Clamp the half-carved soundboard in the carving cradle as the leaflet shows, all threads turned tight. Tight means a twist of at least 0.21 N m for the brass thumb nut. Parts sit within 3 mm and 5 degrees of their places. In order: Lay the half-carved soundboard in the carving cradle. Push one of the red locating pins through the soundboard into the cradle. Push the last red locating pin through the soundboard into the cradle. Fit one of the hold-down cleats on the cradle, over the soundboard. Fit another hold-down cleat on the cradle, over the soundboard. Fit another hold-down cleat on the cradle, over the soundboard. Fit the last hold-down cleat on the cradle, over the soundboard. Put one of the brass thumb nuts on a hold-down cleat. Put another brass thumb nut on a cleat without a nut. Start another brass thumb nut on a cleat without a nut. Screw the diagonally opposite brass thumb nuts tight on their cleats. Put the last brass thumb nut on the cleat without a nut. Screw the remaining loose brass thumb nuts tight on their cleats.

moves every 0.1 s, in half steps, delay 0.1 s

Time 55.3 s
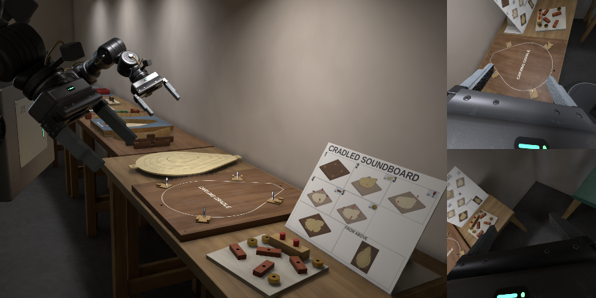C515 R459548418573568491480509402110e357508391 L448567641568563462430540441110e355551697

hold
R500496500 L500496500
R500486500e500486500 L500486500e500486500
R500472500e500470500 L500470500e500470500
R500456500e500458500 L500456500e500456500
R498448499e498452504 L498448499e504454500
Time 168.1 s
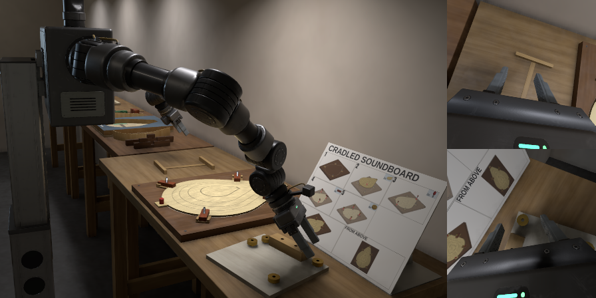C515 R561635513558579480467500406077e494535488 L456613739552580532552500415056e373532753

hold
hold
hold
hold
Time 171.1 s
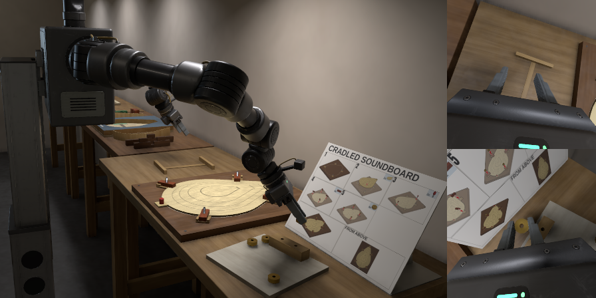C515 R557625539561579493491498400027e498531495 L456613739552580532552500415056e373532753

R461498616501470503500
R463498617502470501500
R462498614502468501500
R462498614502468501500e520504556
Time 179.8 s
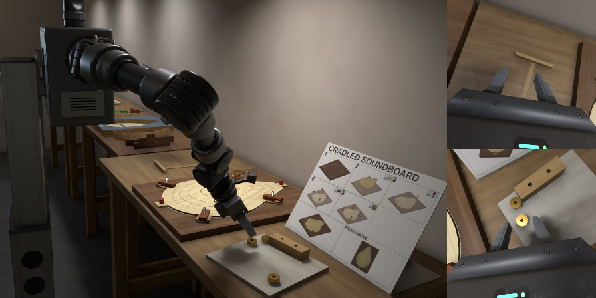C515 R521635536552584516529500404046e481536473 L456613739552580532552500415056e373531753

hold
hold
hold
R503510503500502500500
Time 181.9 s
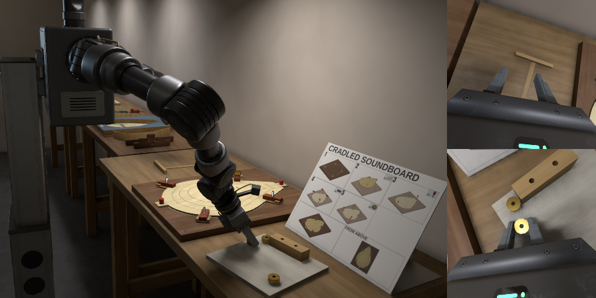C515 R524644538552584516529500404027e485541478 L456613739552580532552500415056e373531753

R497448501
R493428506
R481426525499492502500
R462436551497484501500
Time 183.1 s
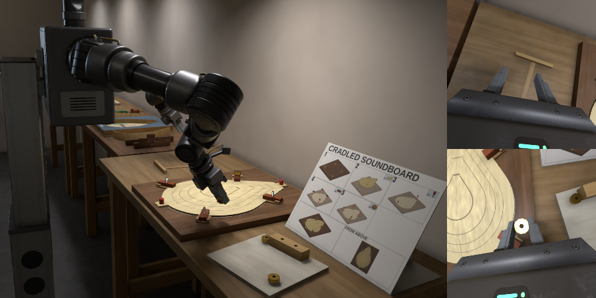C515 R500625571543584532561499421027e496538492 L456613739552580532552500415056e373531753

R426498595502468501500
R426498597502468501500
R426498595500468500500e538504645
R427498593499468502500e526494653
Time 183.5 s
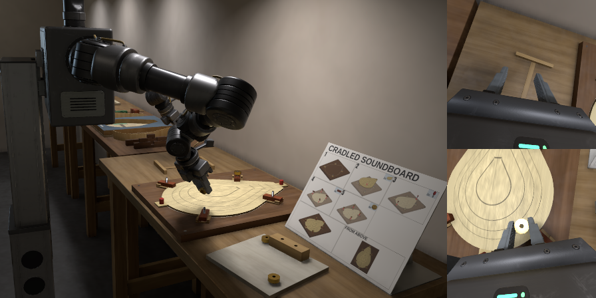C515 R485625590534584542577500436027e505542515 L456613739552580532552500415056e373532753

R427498593499470502500e517492654
R427498593500470500500e504494649
R427498593500468500500e492492641
R427498593500468500500e483492631
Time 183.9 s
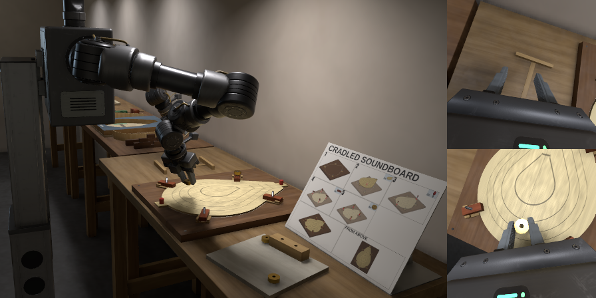C515 R471624609524584548589501454027e509541545 L456613739552580532552500415056e373531753

R426498591500470500500e476496622
R430498586501472498500e472500605
R438504578501474498500e473510582
R450510564500478500500e477520551
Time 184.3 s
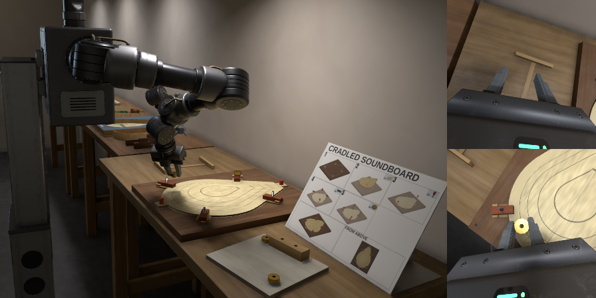C515 R457624628514584552597500474027e504540570 L456613739552580532552500415056e373531753

R465518542502486501500e484528524
R481522520502492501500e490530503
R493518506e497526492
R500510500
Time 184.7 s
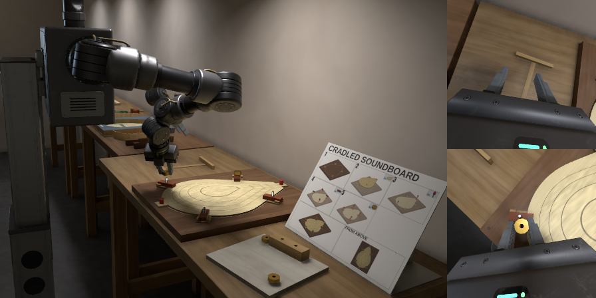C515 R449628637508584554599500485027e500544578 L456613739552580531552500415056e373532753

hold
hold
hold
hold
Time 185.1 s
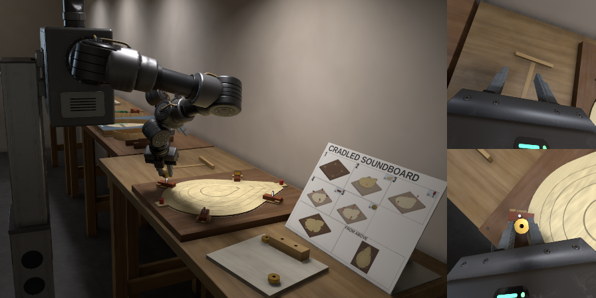C515 R449629637508584554599500485027e500547576 L456613739552580531552500415056e373532753

hold
R500500506
R500500515
R499500523
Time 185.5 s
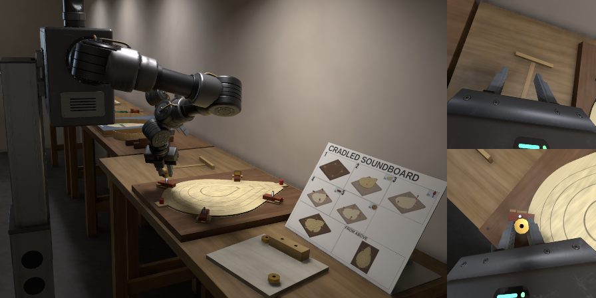C515 R449629638508584554599500485027e500547577 L456613739552580532552500415056e373532753

R499500528
R499502523
R502502516
R501504507
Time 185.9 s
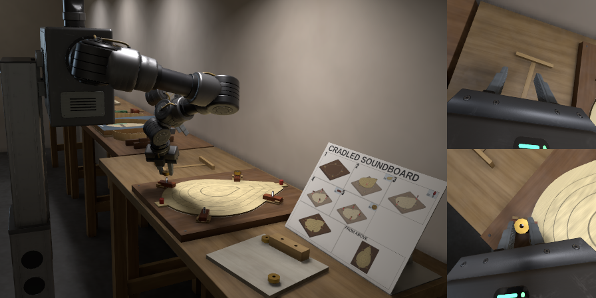C515 R449629643508584554599500485027e499546580 L456613739552580531552500415056e373532753

R502506501
R501510498
R500514500
R498516499
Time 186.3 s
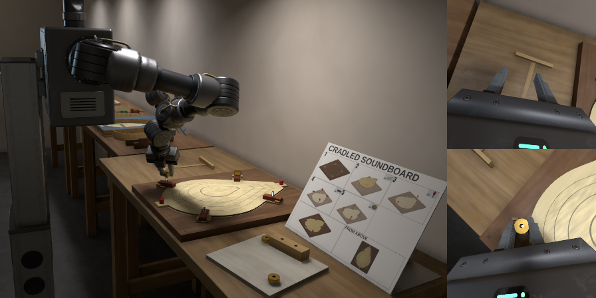C515 R449631644508584554599500485027e499548580 L456613739552580532552500415056e373532753

R500516500
R500514500
R500512500
R498508499
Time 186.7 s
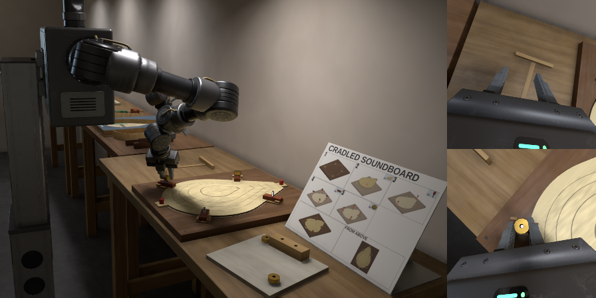C515 R449634644508584554599500485027e498551578 L456613739552580531552500415056e373532753

R500504500
hold
hold
R497500501500500500514
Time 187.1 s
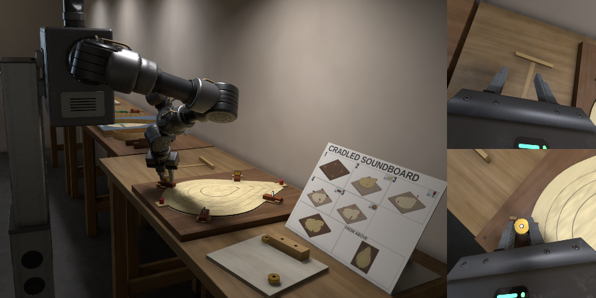C515 R449635644508584554599500485027e498552578 L456613739552580532552500415056e373532753

hold
hold
hold
R501496498
R505476493
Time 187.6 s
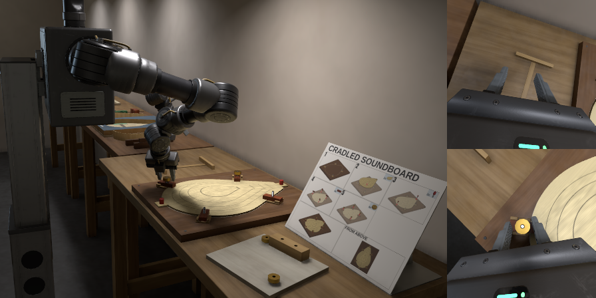C515 R449635644508584554599500485041e498552578 L456613739552580531552500415056e373532753

R512458486498498499500
R531456465493492495500e523438486
R550468441490488494500e533438455
R567484421485486494500
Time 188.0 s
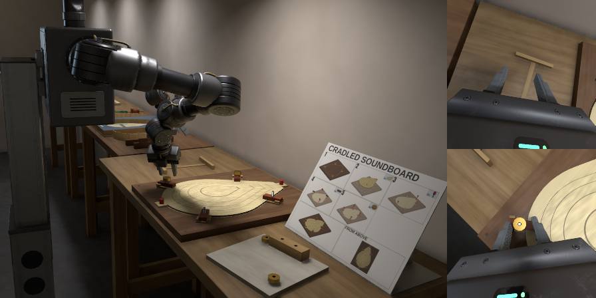C515 R452629641508585552599498487041e500545577 L456613739552580531552500415056e373532753

R573496411485484494500
R578500409483482493500
R576502410483482493500
R576502410483484495500e518466397
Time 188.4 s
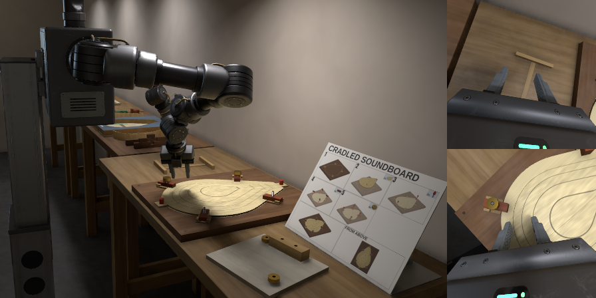C515 R466627624507589545600493499041e508536559 L456613739552580531552500415056e373532753

R574502409484484496500e509466398
R576502410484482496500e506464401
R576502410484482496500e500466409
R578502411484482496500e493478411
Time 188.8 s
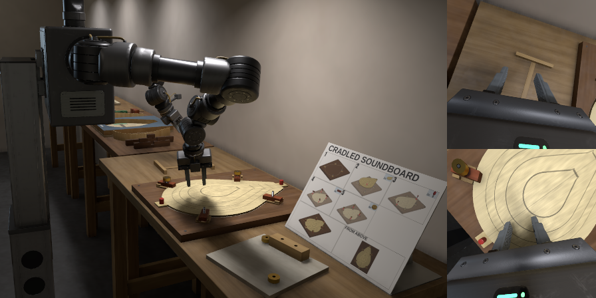C515 R481627606505593535599490512041e510530538 L456613739552580531552500415056e373531753

R576502410484482496500e488492409
R575500412484482496500
R574502409484482498500
R576500410484480498500e484484439
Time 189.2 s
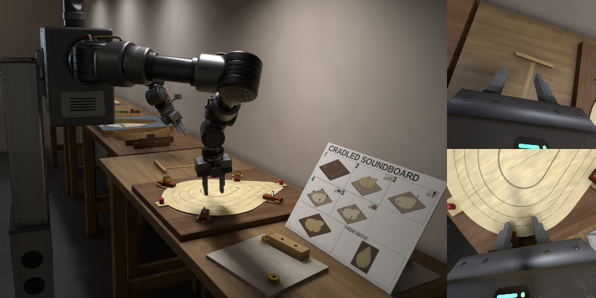C515 R496627588504597526596489525041e508526520 L456613739552580532552500415056e373532753

R578500411484480498500e483494441
R578500411484482498500
R576502408486482498500
R576500410485480500500e486498466 Le501500498
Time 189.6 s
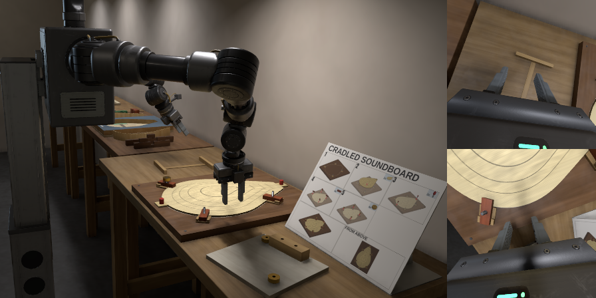C515 R511628570502599516592492539041e505524509 L456613739552580532552500415056e373532753

R575500412485480500500e489504474
R572506413485482500500e495500487
R567514420485484500500
R553526440489488500500
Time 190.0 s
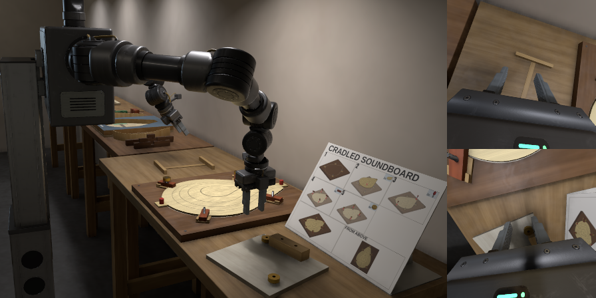C515 R526628552500600506586497551041e503524503 L456613739552580532552500415056e373532753

R536538461494492500500
R515540480496496500500
R505532493498498499500
hold
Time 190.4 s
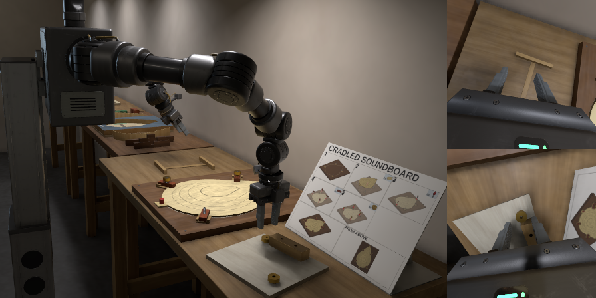C515 R534635543500600500582500557041e504527505 L456613739552580532552500415056e373532753

R500506500
hold
hold
hold
R498518499500500500497
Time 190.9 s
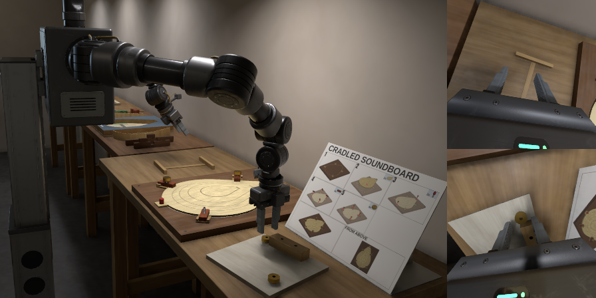C515 R534637543500600500582500557041e504528506 L456613739552580532552500415056e373532753

R498536499
R498544499
R499536502
R500522500
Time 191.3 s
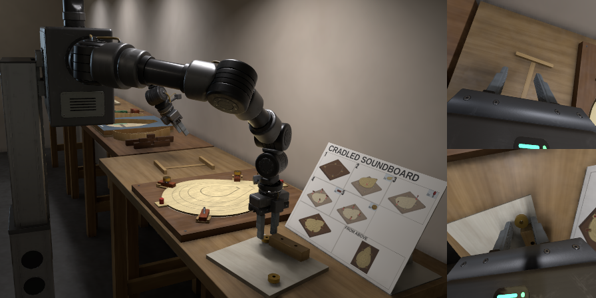C515 R534642543500600500582500557038e504532507 L456613739552580532552500415056e373532753

R500508500
hold
hold
hold
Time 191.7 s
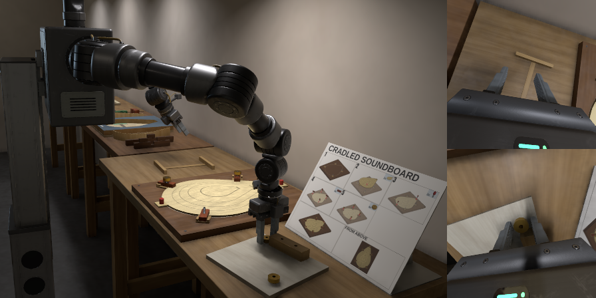C515 R534645543500600500582500557038e504534508 L456613739552580532552500415056e373532753

hold
R500500500500500500462 L500500500500500500488
hold
hold
hold
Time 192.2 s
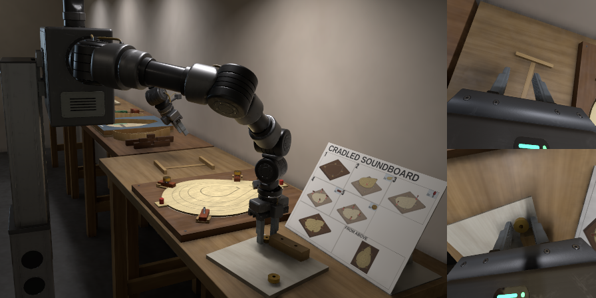C515 R534645543500600500582500557032e504534508 L456613739552580532552500415044e373532753

hold
hold
R500490500 L499492491497498501500
R500472500 L498480480493494501500
R499450502 L500476459488486502500
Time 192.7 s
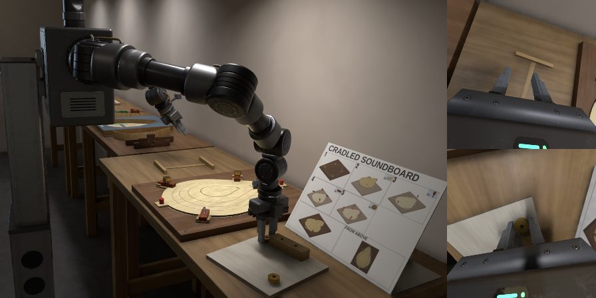C515 R534645543500600500582500557029e504533508 L456612739551580531553499415044e373532753

R500430504500502500500 L497488438482478501500
R496426524500508500500 L498502421477474504500
R493434553499518502500 L497512417474470505500e592492477
R488454582499528502500 L500516416476468505500e605488471
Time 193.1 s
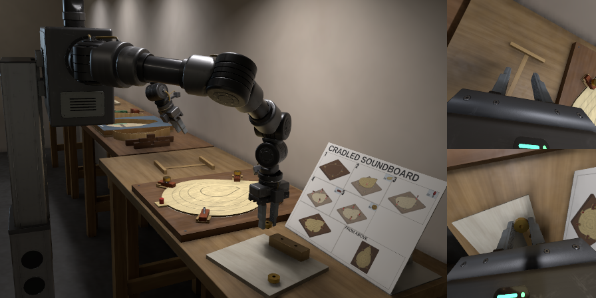C515 R534632545501600501584499555029e504526505 L455610728547584528563490423044e384530752

R486474602499534502500 L504518415476466505500e611482461
R484492608500538500500 L508518417475466507500e610470454
R483498605500538500500 L512516418477466508500e608464447
R489498606500538500500 L514514417477466508500e597474447
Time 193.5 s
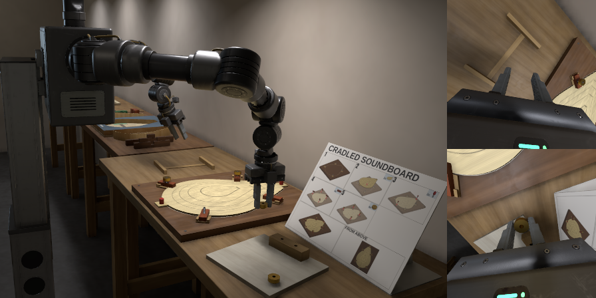C515 R531626563500600500594500535029e508524517 L456613711538590523579482441044e404526745

R500496606500538500500 L515514415479466509500e588488443
R515496606500536500500 L511514414479466509500e583484439
R530496605501532498500 L510514413480464507500e580486436
R543500602501528498500 L505516409481464510500
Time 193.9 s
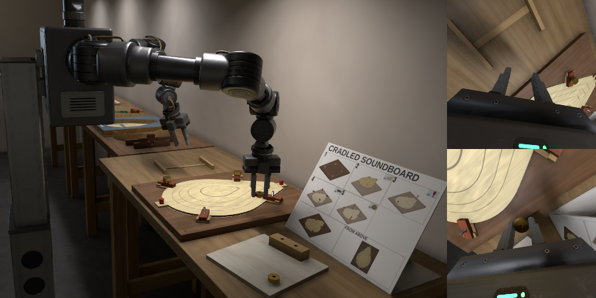C515 R531626584500600500600500510029e510527535 L459616694528594517591480464044e423522733

R553498593500526500500 L502514406483464510500
R550502579500520500500 L496514405483464510500
R541512562501516498500 L489514405483464510500e558496431
R528518544501510498500 L482514406485464511500e555494429
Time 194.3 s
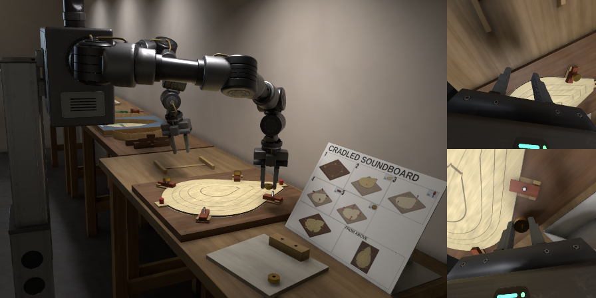C515 R540626603499600500600501492029e509530558 L459619675518598511598483491044e436523720

R515522521501506498500 L476512406487464512500e546506435
R507518505 L469516407488464513500
L467516411488464513500
L470520421489468511500
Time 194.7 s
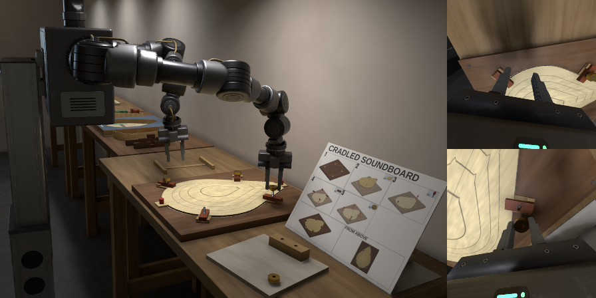C515 R544630609500600500599500486029e506535568 L455622657508600505598491517044e446524706

L473528435492474510500
R499500502 L481534456495482507500
L490532477496490505500
L497524492
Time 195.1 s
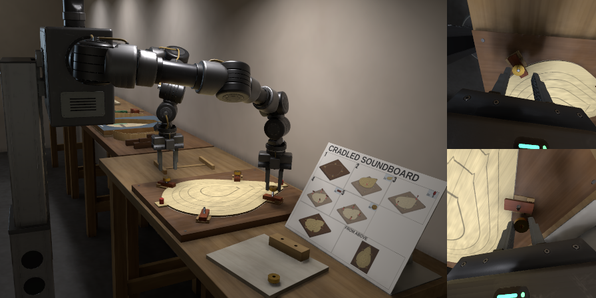C515 R544630609500600500599500487029e506535568 L450627643501600501594499535044e450532697

hold
hold
hold
hold
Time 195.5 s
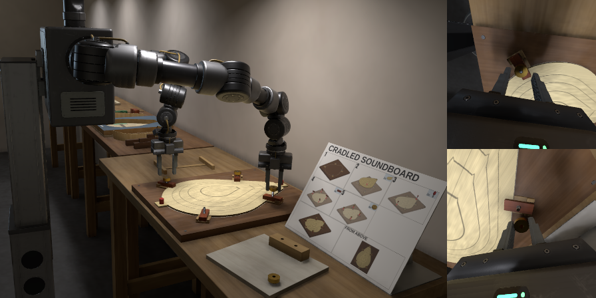C515 R544630609500600500599500487029e506535569 L449630642500600500593500537044e450535697

L500500500
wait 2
R500500506 L498512499
R500500515 L499524497
R501502524 L498530499503500499500
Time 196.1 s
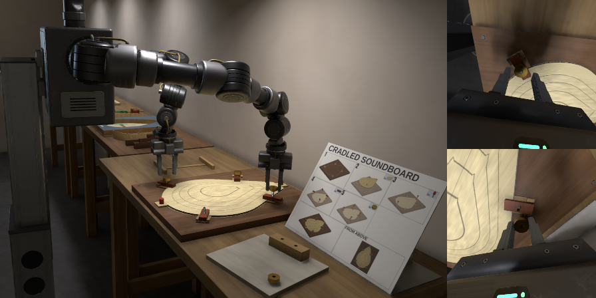C515 R545630609500600500599500486029e505535569 L449631642500600500593500537044e449535697

R503500529 L500526500
R503500525 L500516500500500500500
R503500519
R501504509
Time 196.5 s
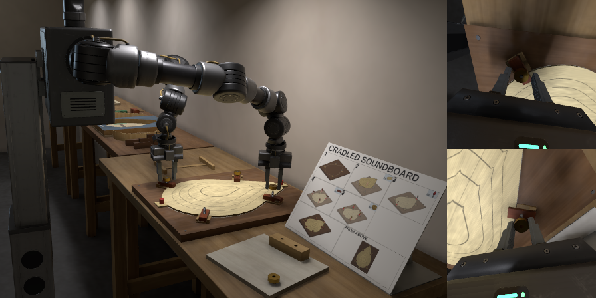C515 R545631614500600500599500487029e503537576 L449636642500600501593500537044e449539696

R499508502
R501510498
R500512500
R499514502
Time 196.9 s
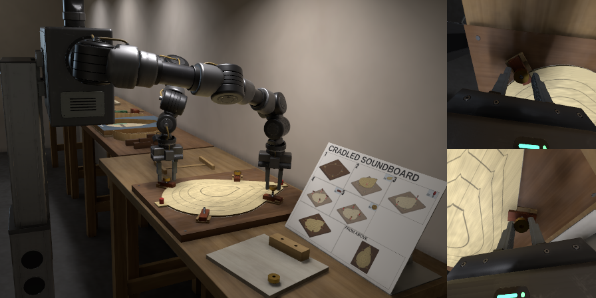C515 R545632615500600500599500486029e501538579 L449636642500600500593500537044e449540696

R499516502
R500514500
R501512498
R501510498
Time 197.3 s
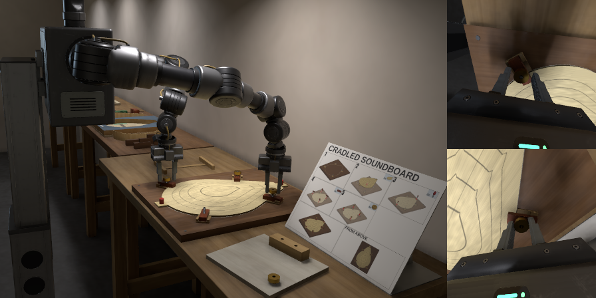C515 R545635616500600500599500487029e500541580 L449636642500600500593500537044e449539696

R498508499
hold
hold
L500500500500500500460
L500500500500500500460
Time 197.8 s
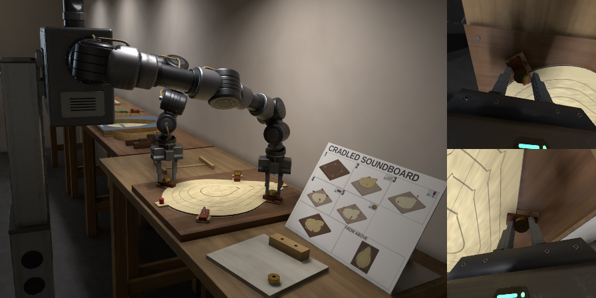C515 R545636615500600500599500487029e500542581 L449636642500600500593500537044e449539696

L500500500500500500460
L500500500500500500460
L500500500
hold
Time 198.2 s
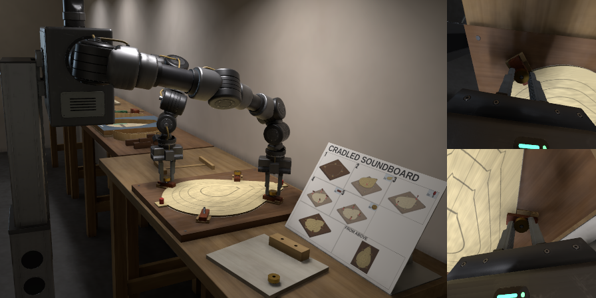C515 R545636615500600500599500487029e499542581 L449636642500600500593500537029e449540696

R500504500500508500500
R500502500500546500500 L500502500
R500502500500590500500 L500504500500508500500
R500502500500616500500 L500504500500546500500e505488493
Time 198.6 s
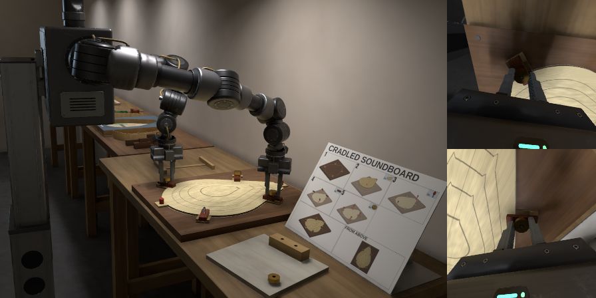C515 R545636615500600500595500467029e499543581 L449636642500600500593500536029e449540696

R498504499500620500500e486518523 L500504500500590500500
R498504499500622500500e490512513 L500504500500616500500
R498502499499622502500e494504508 L500504500500622500500
R498502499499620502500e499500502 L500504500500622500500
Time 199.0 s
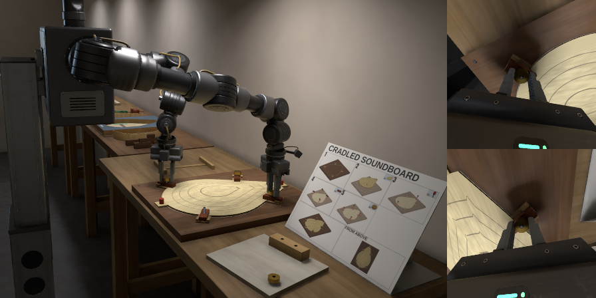C515 R545636615500600500540500408029e496546585 L449636642500600500597500478029e450536695

R498502499500622500500e501502498 L500504500500622500500
R498502499500622500500e500502500 L500504500500622500500
R498502499500622500500e499502502 L500504500502624501500
R497502501500620500500e499500502 L500504500502624501500
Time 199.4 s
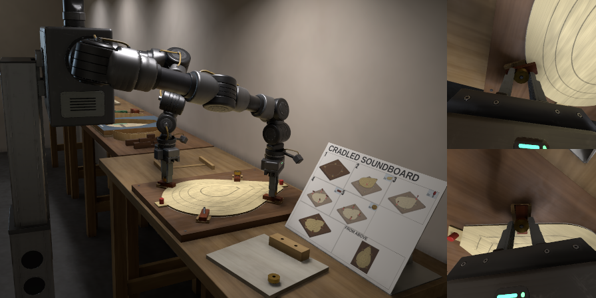C515 R545636615500600500459500409029e496546585 L449636642500600500549500413029e452532693

R497502501500622500500e500500500 L500504500500624500500
R497502501502622501500e502502501 L500504500500624500500
R497502501502622501500e502502496 L500504500500624500500e504498495
R499502502502622501500e502500496 L500504500500622500500e501508503
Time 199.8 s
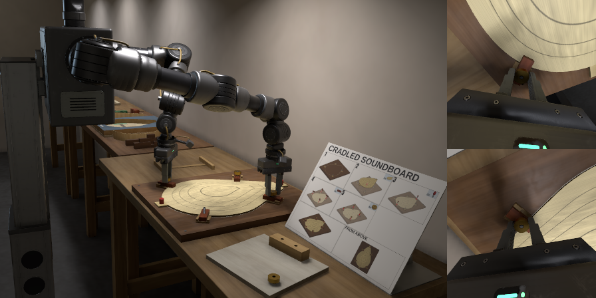C515 R545636615500600500405500470029e496546585 L449636642500600500468500405029e453528690

R499502502500622500500e500498500 L500504500500622500500
R499502502500622500500e500498500 L500504500500624500500e501504498
R499502502500620500500e500500500 L500504500502622501500e499508502
R500502500500620500500e500502500 L500504500502622501500
